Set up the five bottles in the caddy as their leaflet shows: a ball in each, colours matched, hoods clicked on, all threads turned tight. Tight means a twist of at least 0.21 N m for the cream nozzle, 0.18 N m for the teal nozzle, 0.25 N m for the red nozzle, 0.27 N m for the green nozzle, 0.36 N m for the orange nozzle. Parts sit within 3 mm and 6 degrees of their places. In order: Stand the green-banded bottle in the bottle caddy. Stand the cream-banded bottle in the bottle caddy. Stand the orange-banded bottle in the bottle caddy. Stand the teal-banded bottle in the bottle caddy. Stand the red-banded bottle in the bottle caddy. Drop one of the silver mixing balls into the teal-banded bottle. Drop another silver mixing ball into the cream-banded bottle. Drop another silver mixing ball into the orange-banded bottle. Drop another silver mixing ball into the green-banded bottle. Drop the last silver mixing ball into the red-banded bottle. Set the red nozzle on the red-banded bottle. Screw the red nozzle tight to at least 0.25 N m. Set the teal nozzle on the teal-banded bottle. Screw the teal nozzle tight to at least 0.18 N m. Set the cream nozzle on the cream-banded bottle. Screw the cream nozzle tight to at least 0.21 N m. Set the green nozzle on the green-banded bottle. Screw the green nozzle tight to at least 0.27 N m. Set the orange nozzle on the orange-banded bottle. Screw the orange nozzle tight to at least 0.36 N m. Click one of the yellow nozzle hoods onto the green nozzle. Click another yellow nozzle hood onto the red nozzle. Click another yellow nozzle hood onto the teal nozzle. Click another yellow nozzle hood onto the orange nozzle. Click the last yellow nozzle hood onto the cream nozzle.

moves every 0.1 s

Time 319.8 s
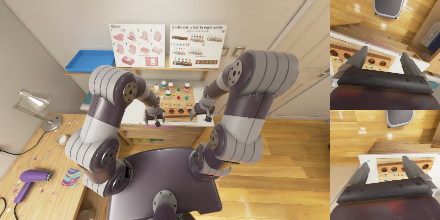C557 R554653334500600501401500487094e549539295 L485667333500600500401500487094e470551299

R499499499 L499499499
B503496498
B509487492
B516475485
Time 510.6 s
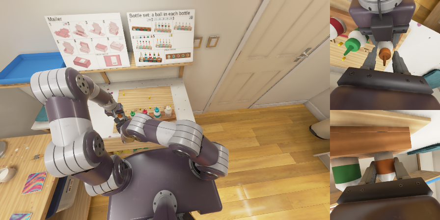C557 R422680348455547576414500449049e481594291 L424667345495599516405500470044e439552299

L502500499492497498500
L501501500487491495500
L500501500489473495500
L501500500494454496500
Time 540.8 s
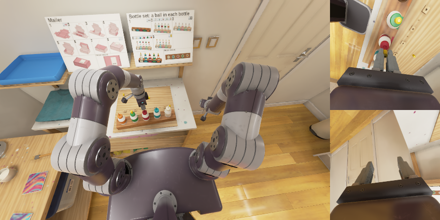C557 R573655366521571568404500529068e554550302 L465654353501600500462500593012e457553300

hold
hold
hold
hold
hold
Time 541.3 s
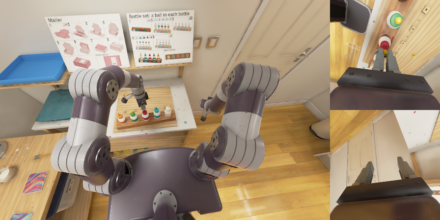C557 R573655366521571568404500529068e554550302 L465654353501600500462500593012e457553300

L500502498
L501504497
L501509498500500501500
L500513499
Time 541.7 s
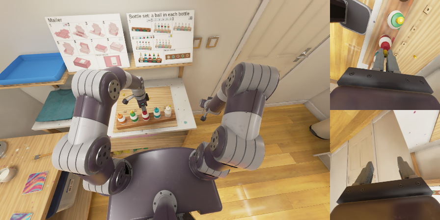C557 R573655366521571568404500529068e554550302 L465658353500600499462500593012e458554301

L500513499
L499511498
L499508499
L499506499
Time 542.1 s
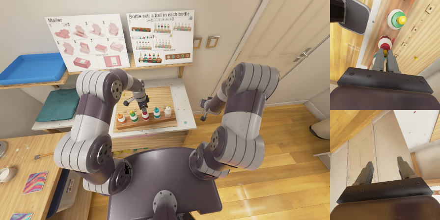C557 R573655366521571568404500529068e554550302 L465661353500600500462500593012e458556303

L500507498
hold
hold
hold
L499503498500500500515
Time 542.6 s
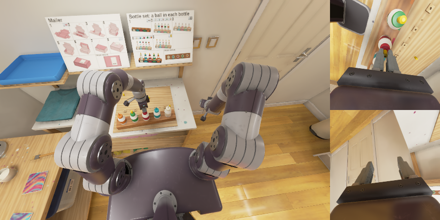C557 R573655366521571568404500529068e554550303 L465661353500600500462500593012e458556304

L499500498
L499498499
L499495499
L499487500
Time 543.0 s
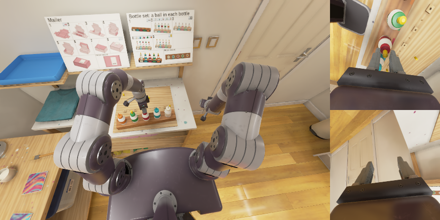C557 R573655366521571568404500529068e554550302 L465661352500600500462500593027e458556302

L499478504
L497476516500496499500
L495483530501491497500
L494503543503482494500
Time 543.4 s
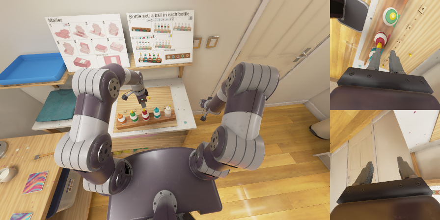C557 R573654366521571568404500529068e554550302 L464652360502600501456500590027e456555304

L494523551505473492500
L495534554508466491500
L496538552511464491500
L499540550513463492500
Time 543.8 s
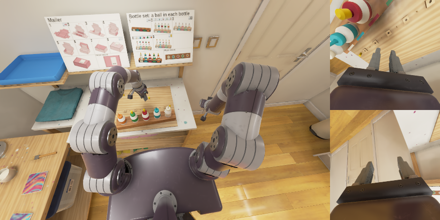C557 R573655366521571568404500529068e554550301 L462665383511599514420500560027e454569317

L502541548513464494500
L504541544511469496500
L506540539509475497500
L505533528506483499500
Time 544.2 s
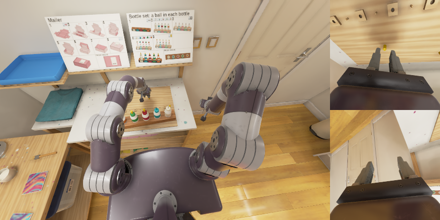C557 R573655366521571568404500529068e554550302 L463684403506595531402500518027e456589328

L503522515503490500500
L501510506
L500502501
hold
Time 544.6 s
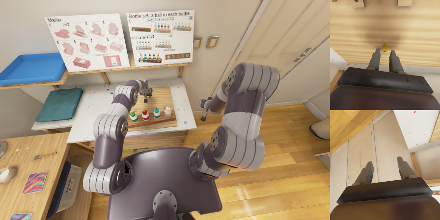C557 R574655366521571568404500529068e554550301 L464690407503594534400500509027e458597330

hold
hold
L500509501
L501518503
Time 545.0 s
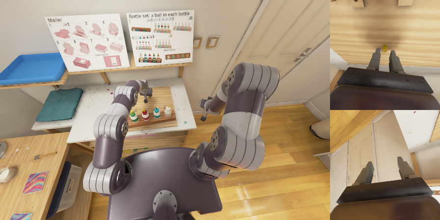C557 R573655366521571568404500529068e554550302 L464691408503594534400500509027e458599330

L501518503
L500513502
L499507500
hold
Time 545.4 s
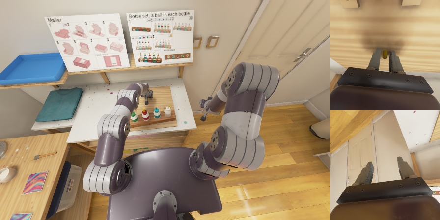C557 R573655366521571568404500529068e554550301 L465698409503594534400500509027e458605331

L500499499
hold
L499499499500500499479
L499499499
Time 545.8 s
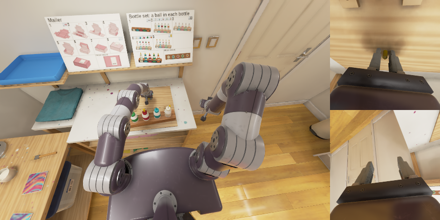C557 R573655366521571568404500529068e554550302 L465698409503594534400500509013e458605331

hold
hold
L500497498
L503489495
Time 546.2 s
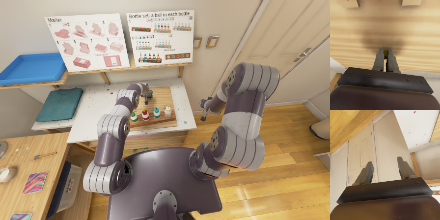C557 R573655366521571568404500529068e554550301 L465697408504594534400500509012e458605331

L507480489500501500500
L514470477500503500500
L520463465500505500500
L521459457499506500500
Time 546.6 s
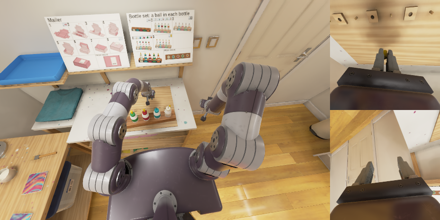C557 R574655366521571568404500529068e554550301 L472683397505593535401500515012e461588326

L518460455498505500500
L516460454498505500500
L514460454499505500500
L514459453499506500500
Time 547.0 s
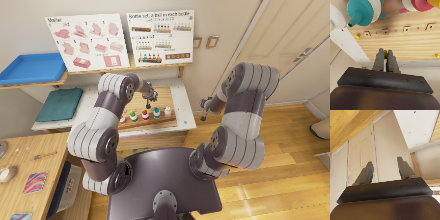C557 R573655366521571568404500529068e554550302 L479666378508593535402500522012e463566311

L514461452498506500500
L514466452498506500500
L513474456498507500500
L509489469499505500500
